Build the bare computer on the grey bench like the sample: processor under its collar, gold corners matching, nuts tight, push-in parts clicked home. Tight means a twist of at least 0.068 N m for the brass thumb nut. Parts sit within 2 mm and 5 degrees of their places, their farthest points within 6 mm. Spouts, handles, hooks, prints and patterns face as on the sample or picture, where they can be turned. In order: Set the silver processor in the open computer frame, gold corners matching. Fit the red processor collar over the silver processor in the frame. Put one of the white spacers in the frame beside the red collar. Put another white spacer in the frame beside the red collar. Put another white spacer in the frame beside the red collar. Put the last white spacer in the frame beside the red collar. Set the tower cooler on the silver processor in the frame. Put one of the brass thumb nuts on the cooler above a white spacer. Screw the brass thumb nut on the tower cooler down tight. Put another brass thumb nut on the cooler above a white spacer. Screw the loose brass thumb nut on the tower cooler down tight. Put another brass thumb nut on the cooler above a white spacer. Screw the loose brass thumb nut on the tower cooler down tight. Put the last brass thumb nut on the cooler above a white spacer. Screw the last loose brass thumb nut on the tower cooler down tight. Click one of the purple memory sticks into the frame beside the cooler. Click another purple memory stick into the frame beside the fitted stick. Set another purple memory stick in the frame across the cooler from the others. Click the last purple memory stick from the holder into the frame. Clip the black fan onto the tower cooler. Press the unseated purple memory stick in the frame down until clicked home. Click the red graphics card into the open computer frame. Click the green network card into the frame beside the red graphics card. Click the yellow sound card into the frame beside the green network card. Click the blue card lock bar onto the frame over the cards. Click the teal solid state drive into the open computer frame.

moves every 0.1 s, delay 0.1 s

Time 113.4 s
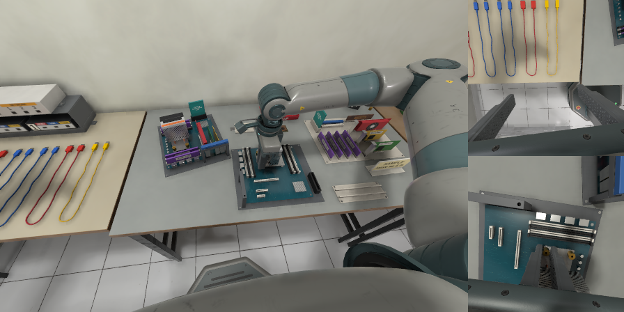C552 R525633344500600500490500599016e610554341 L361566297500600500597500523128e346501214 E488552

R507499506
R495499506
R483499502
R482499496
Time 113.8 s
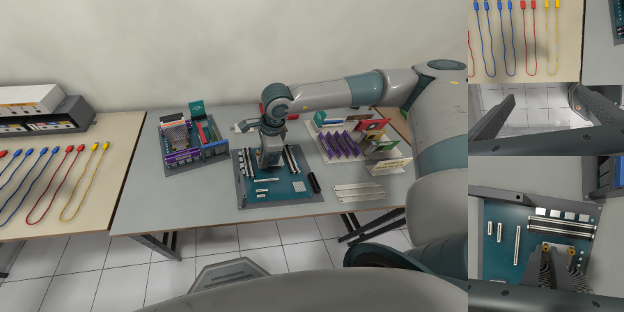C552 R526633345500600500490500599017e609554342 L361566297500600500597500523128e346501214 E488552

R489499492
R506499492
R519500495
R520499502
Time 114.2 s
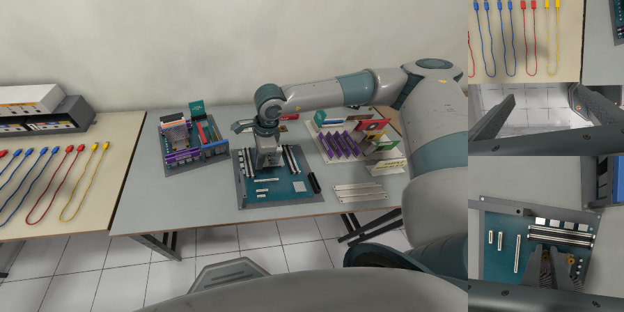C552 R524632343500600500490500599017e609554341 L361566297500600500597500523128e346501213 E488552

R512500507
R495499506
R482499503e479497511
R481499496e479497511
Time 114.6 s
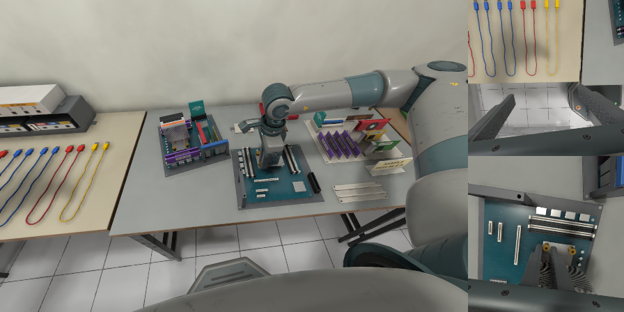C552 R526633345500600500490500599017e609554342 L361566297500600500597500523128e346501214 E488552

R490499492
R506499492
R520499495
R521499503
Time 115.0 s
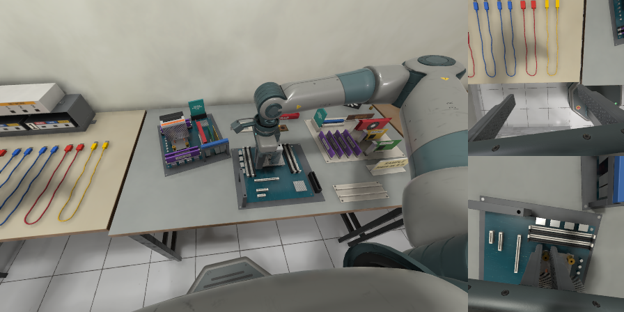C552 R523631343500600501490499599017e609553342 L361565297500600500597500523128e347501213 E488552

R513499507
R496499506
R482500503
R481500496
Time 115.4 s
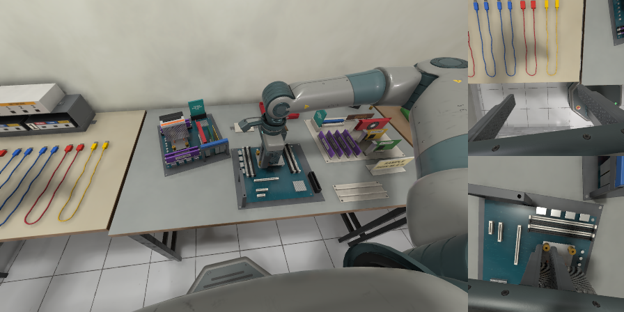C552 R526631345500600500490500599017e609553342 L361565297500600500597500523128e346501214 E488552

R489499492
R506499492
R519499495
R519499503
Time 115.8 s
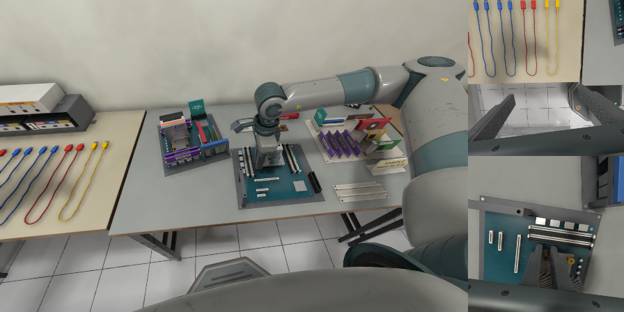C552 R523631343500600501490499599017e609553342 L361565297500600500597500523128e346501213 E488552

R510500507500499500500
R500500504500493500500
R493500500500483500500e490496505
R493500497500464500500
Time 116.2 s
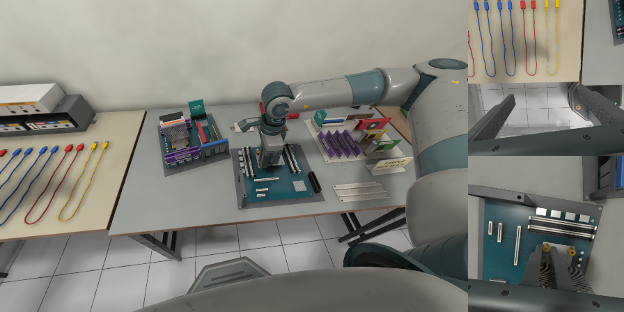C552 R526632345500600500486500599017e610553341 L361565297500600500597500523128e346501214 E488552

R496499497500450500500
R500499498500457500500
R501499498500473500500
hold
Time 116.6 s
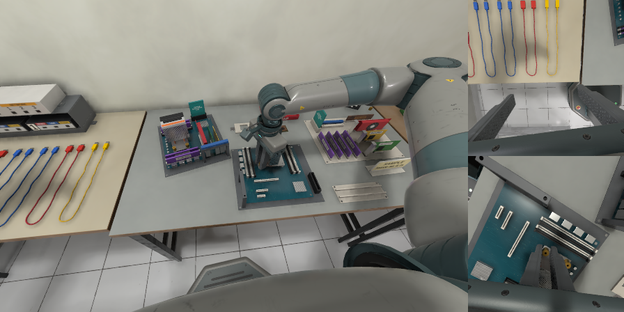C552 R525633344500600500444500583016e609553342 L361566297500600500597500523128e346501214 E488552

R501499499500496500484
hold
hold
hold
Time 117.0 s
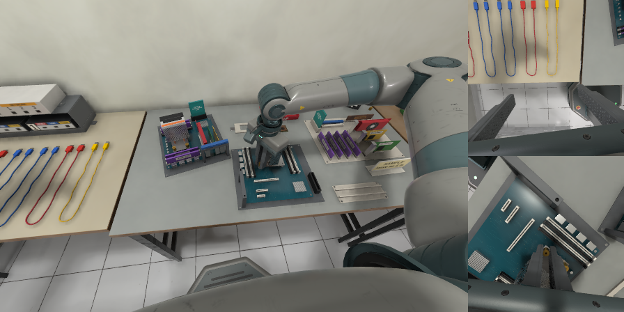C552 R525633344500600500439500579012e609553342 L361566297500600500597500523128e346501214 E488552

R501499500500504500500
R501499500500523500500
R501499500500546500500e500503500
R501499499500563500500
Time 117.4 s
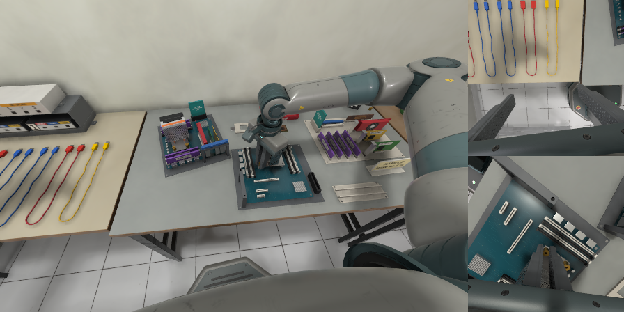C552 R525633344500600500456500590012e609553342 L361566297500600500597500523128e346501214 E488552

R501499499500567500500
R500499499500551500500e501503500
hold
hold
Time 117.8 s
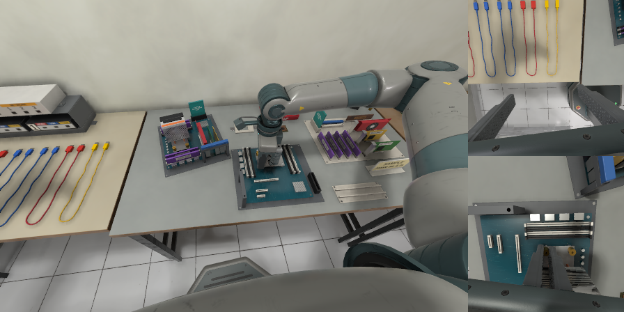C552 R525633344500600500514500599012e609555342 L361566297500600500597500523128e346501214 E488552

hold
hold
hold
R501499499500501500510
R501499499500501500507
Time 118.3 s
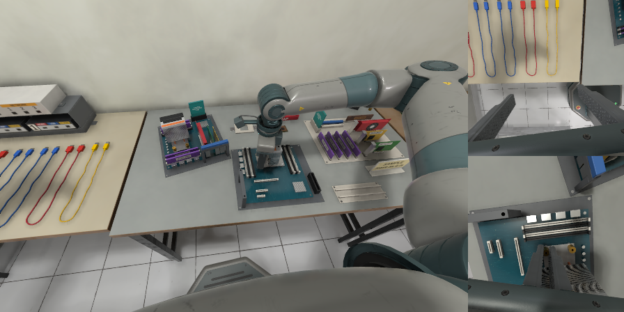C552 R525633344500600500517500599012e609555342 L361566297500600500597500523128e346501214 E488552

hold
hold
R501491500
R501476500
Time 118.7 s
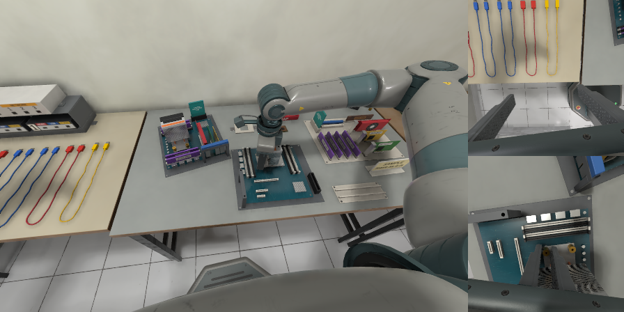C552 R525633344500600500518500598019e609555342 L361566297500600500597500523128e346501214 E488552

R501458500
R501443499
R503434499e502461497
R508432499e508459493
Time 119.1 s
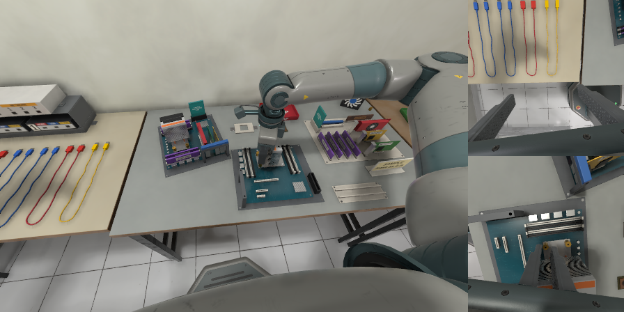C552 R525620344500600500518500598019e610546341 L361566297500600500597500523128e346501214 E488552

R522444499500499500500
R542463499
R560482499500498500508
R571493499500498500500
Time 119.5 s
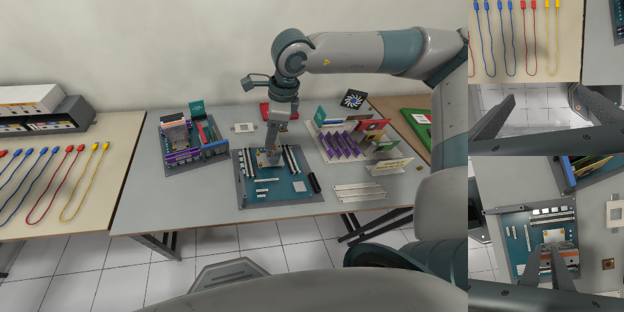C552 R533603344500600500517500599021e620538334 L361566297500600500597500523128e346501214 E488552

R574498499500498500500
R574500499500498499500e558508446
R573500499500498499500
R574499499500498499500
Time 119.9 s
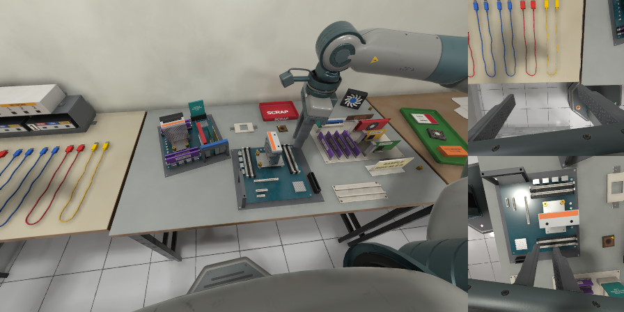C552 R555602344499600500515500599027e639541317 L361566297500600500597500523128e346501214 E488552

R574499499500498499500
R574500499
R574500499500498499500
R574500499500498499500
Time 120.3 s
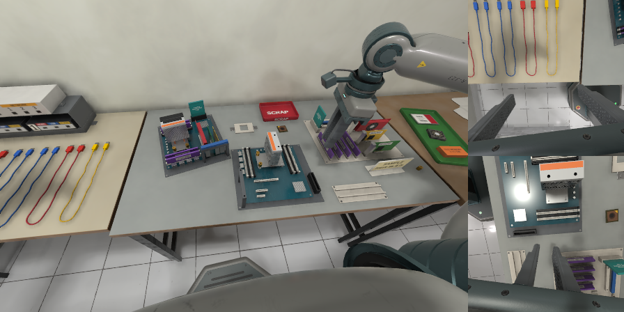C552 R579602344499600500513500599027e652545298 L361566298500600500597500523128e345501214 E488552

R574499499500498499500
R574499498500498499500
R573499498500498500500
R573499499
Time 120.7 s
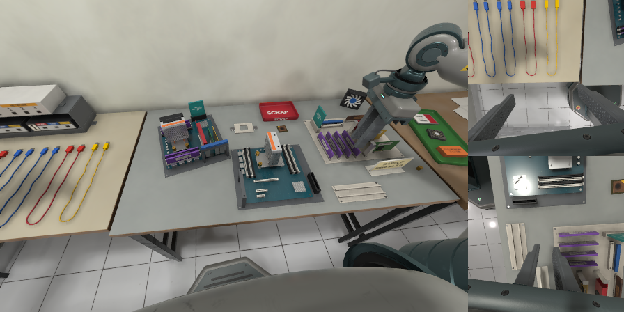C552 R602602344499600500510500599027e660549280 L361566298500600500597500523128e345501214 E488552

R574499499500498499500
R574499499500498499500
R573499499501498499500e506507470
R573499499501498499500e505508475 Le500501501
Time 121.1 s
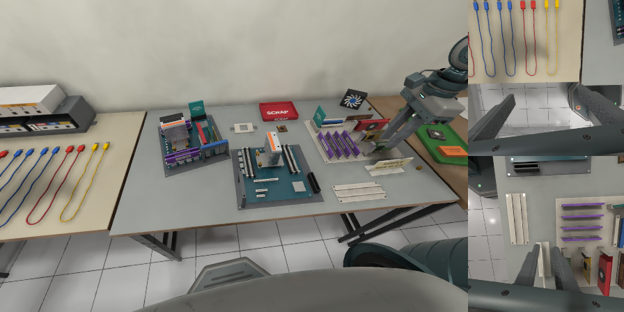C552 R626602344499600500508500600027e663550268 L361566298500600500597500523128e345501214 E488552

R574500499501498499500
R573499499500498499500
R572505499500498499500
R570512499500498499500
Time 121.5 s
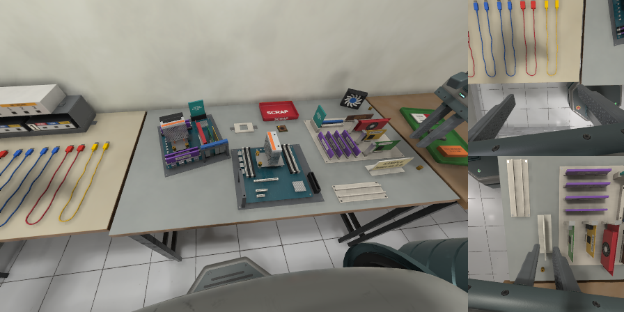C552 R650602344499600500506500600027e664552262 L361566298500600500597500523128e345501214 E488552

R564525499
R555540499501498499500
R542552499501498499500
R529561500501498498500e499504501
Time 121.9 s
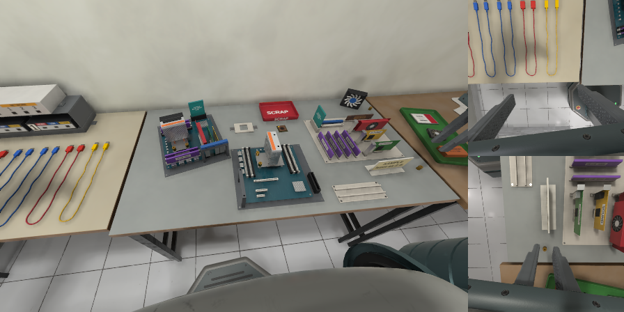C552 R670611344498600500504500600027e664552260 L361566298500600500597500523128e345501214 E488552

R517560500500498498500e499504503
R508554500e498504505
R504540499
R501523499501499500500
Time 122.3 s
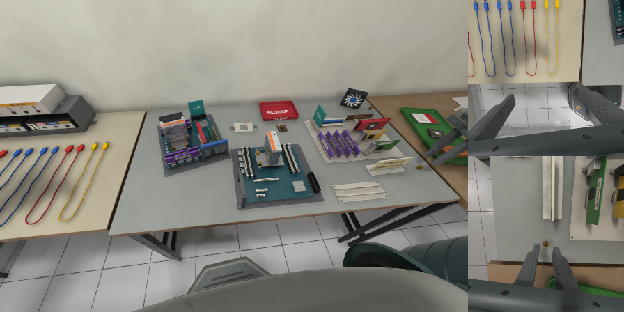C552 R676630344500600499502501600027e664553261 L361566298500600500597500523128e345501214 E488552

hold
hold
hold
hold
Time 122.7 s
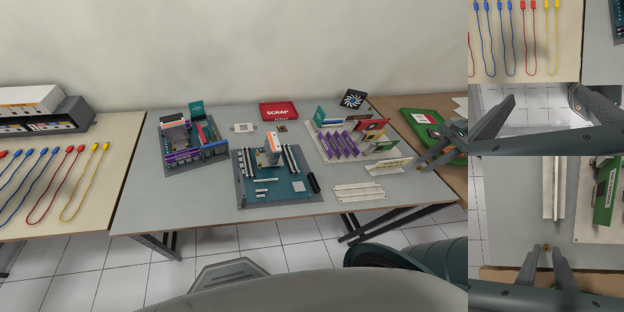C552 R676634344500600500501500600027e664553261 L361566298500600500597500523128e345501214 E488552

hold
hold
R499498499
R498498499
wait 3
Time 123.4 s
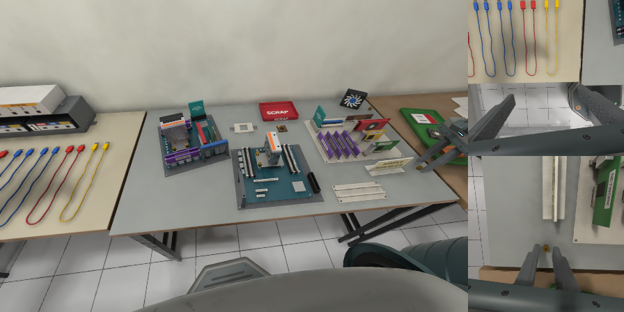C552 R676634344500600500501500600027e664553261 L361566298500600500597500523128e345501214 E488552

R499505499
R499510498
R499512498
R500510499
R500507499
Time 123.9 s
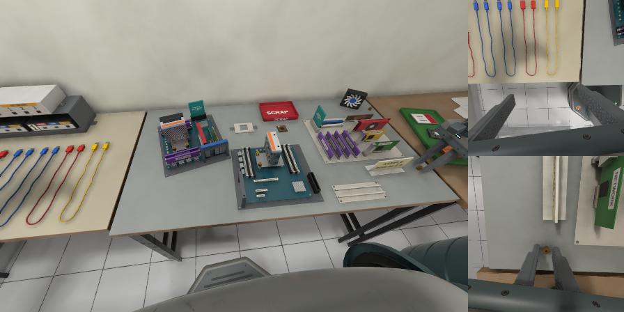C552 R675637344500600500501500600027e664553261 L361566298500600500597500523128e345501214 E488552

R500504500
R500502499
hold
hold
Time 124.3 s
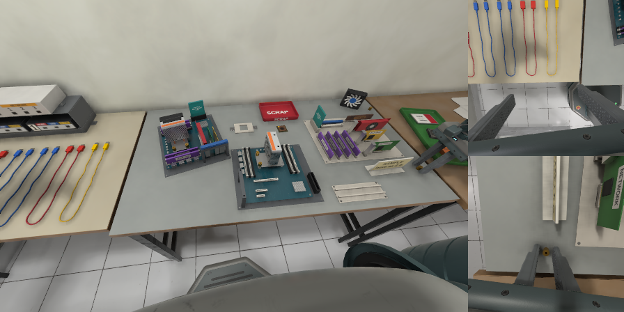C552 R676639344500600500501500600027e664553262 L361566298500600500597500523128e345501214 E488552

R500499499500500500474
hold
hold
hold
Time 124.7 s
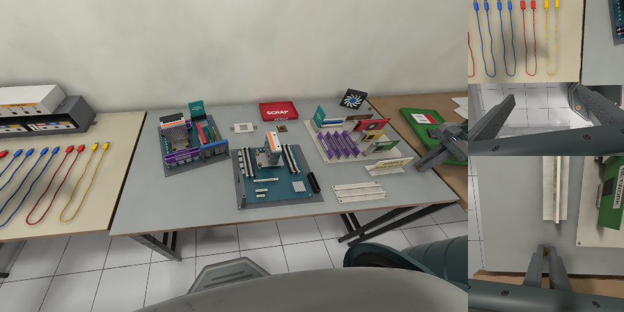C552 R676639344500600500501500600012e664553262 L361566298500600500597500523128e345501214 E488552

R499496499
R499484499
R500467499
R500450499
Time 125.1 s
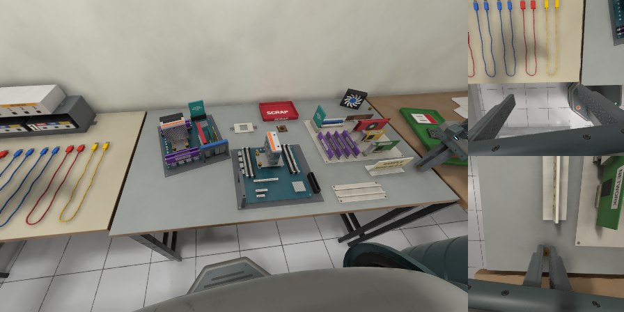C552 R676635344500600500501500600012e664553261 L361566298500600500597500523128e345501214 E488552

R496439499
R481443500500497500500
R462455500500495500500e499501500
R445472500499493500500e500501501
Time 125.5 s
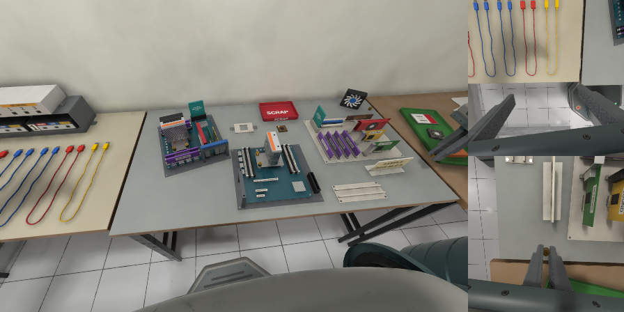C552 R671618344500600501499499600012e664552259 L361566298500600500597500523128e345501214 E488552

R435485500499492500500e499502505
R430494500500492500500e499500509
R427498500500492500500e498499513
R426500500500492501500e498498517
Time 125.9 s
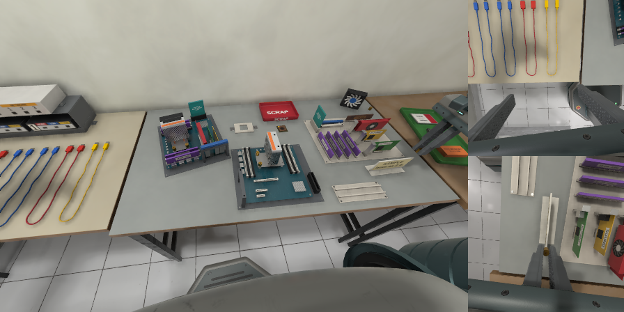C552 R650614345501600500490500600012e664552261 L361566298500600500597500523128e345501214 E488552

R426500500500492501500
R426500500500492501500
R426500500500492501500
R426500499499492501500
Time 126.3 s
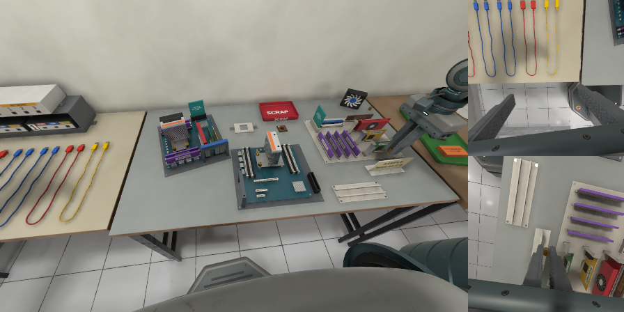C552 R626614345501600501481499598012e663551269 L361566298500600500597500523128e345501214 E488552

R426499500499492501500
R426499500500492501500
R427499500500492501500
R427500500500492501500e480493551
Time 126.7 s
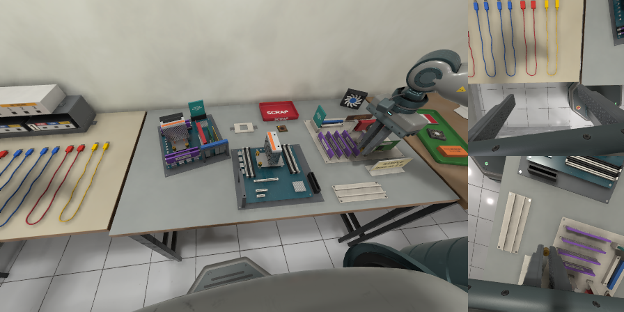C552 R603614346501600500473500596012e659550282 L361566298500600500597500523128e345501214 E488552

R427499500500492501500e477491554
R427499500500491501500e473491557
R428499500500492501500e467491559
R428501500500492501500e464492559
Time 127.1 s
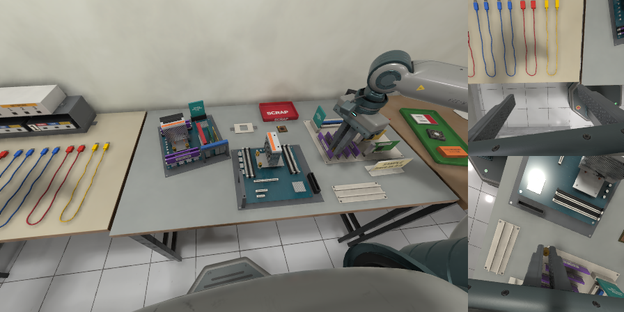C552 R579615346501600500464500593012e651548301 L361567298500600500597500523128e345502214 E488552

R428503500500492501500
R430509500500492501500
R435518499500492501500
R449526499500493501500
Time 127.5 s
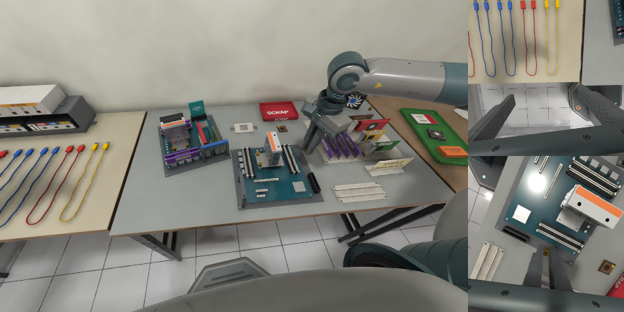C552 R557617346500600500456500590012e637546319 L361566298500600500597500523128e346501214 E488552

R466531499500494501500
R482524499500496501500
R493514499
hold
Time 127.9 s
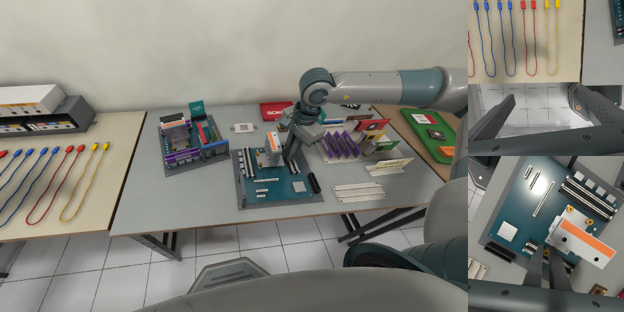C552 R548625346500600500451500587012e630550326 L361566297500600500597500523128e346501214 E488552

hold
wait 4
R502500499
hold
hold
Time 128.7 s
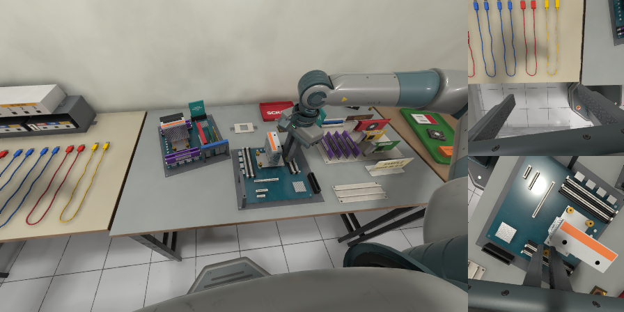C552 R548626346500600500451500587012e631550326 L361566297500600500597500523128e346501214 E488552

hold
hold
R495507499e494500506
R491514498
R491515498
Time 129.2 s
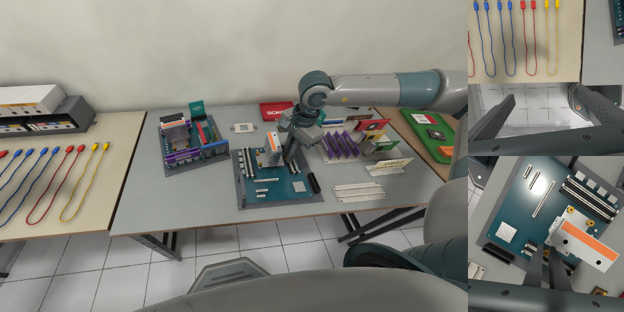C552 R548627346500600500451500587012e629551327 L361566297500600500597500523128e345501214 E488552

R494512499
hold
R500504499
R501503499
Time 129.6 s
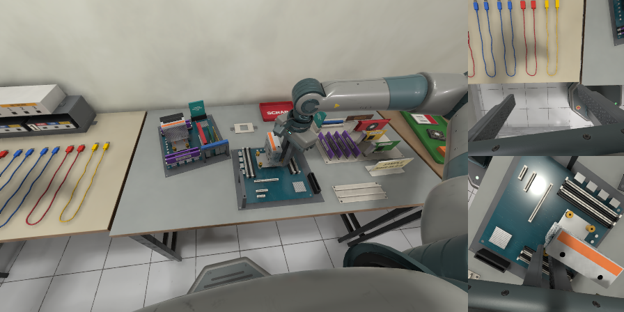C552 R546631346500600500451500587012e628552328 L361566297500600500597500523128e346502214 E488552

R501503499
R501503500
R501503500500504500500
R501502499500523500500
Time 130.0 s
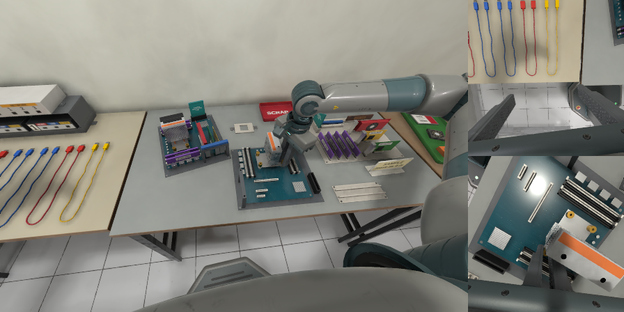C552 R546632346500600500451500587012e628553328 L361566297500600500597500523128e346502214 E488552

R501502499500541500500
R501502499500540500500
hold
hold
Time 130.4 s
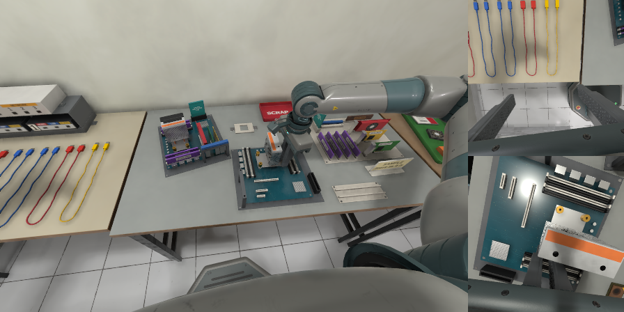C552 R546632346500600500484500599012e628554328 L361566298500600500597500523128e346502214 E488552

hold
hold
hold
R501502499500500500510
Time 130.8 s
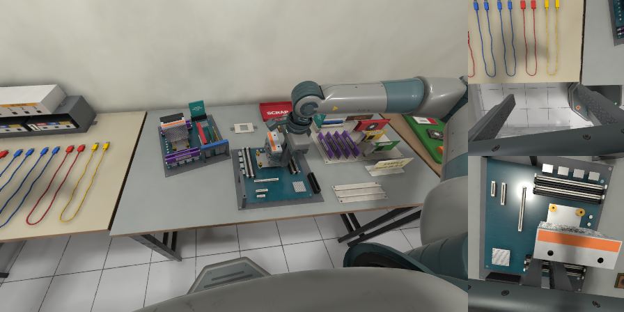C552 R546632346500600500490500599012e628554328 L361566298500600500597500523128e346502214 E488552

R501502499500500500505
hold
hold
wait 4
R502498498
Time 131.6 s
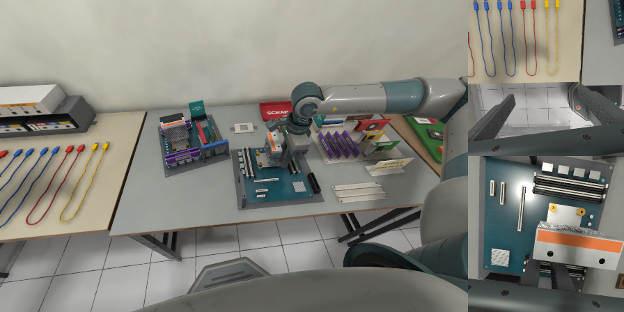C552 R546633346500600500490500599017e628554328 L361566297500600500597500523128e346501214 E488552

R506499497
R508499500500501500500
R509500504
R500499506e497496503
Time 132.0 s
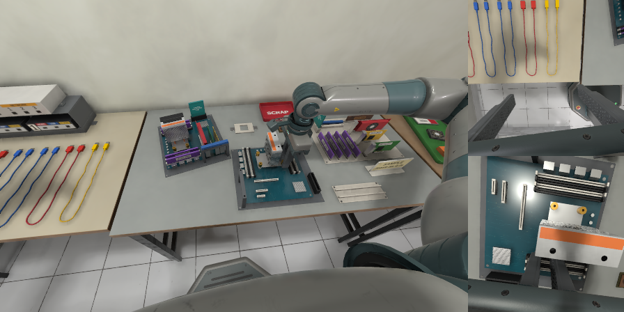C552 R547633346500600500490500600017e630554327 L361566297500600500597500523128e346502214 E488552

R487499504
R481499498
R485499493
R498499492
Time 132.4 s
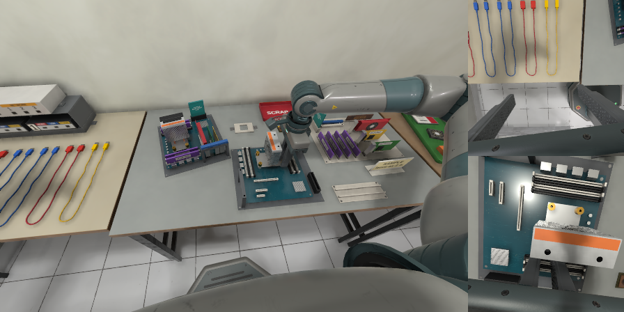C552 R544633347500600500491500600017e626553330 L361566298500600500597500523128e346501214 E488552

R515499493
R521499499
R517499506
R503500507
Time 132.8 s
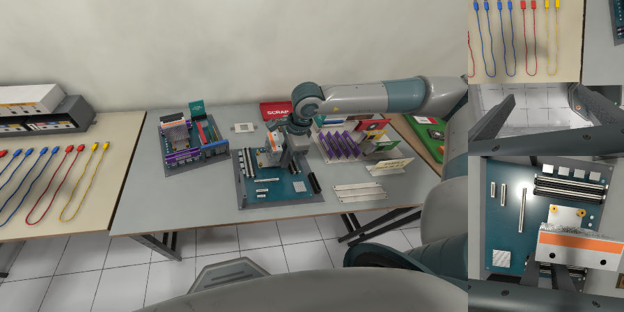C552 R547632345500600500491500600017e630553327 L361566297500600500597500523128e346501214 E488552

R486500505
R480500499
R484499493
R498499492
